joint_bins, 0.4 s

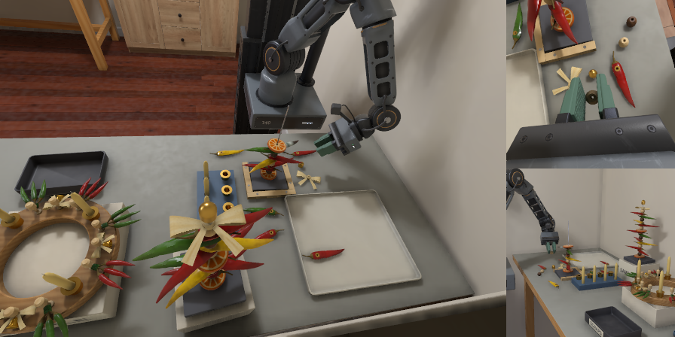R joints -31 26 116 -39 71 -32, 402 74 893, -3 -71 -71, -100 4 -1, 19. Torso joints 440. Base. Camera 854 -263 1392, -59 18 -78, 13 98 13

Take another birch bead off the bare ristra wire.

127 160 122 128 111 149 41 128 128 128 128
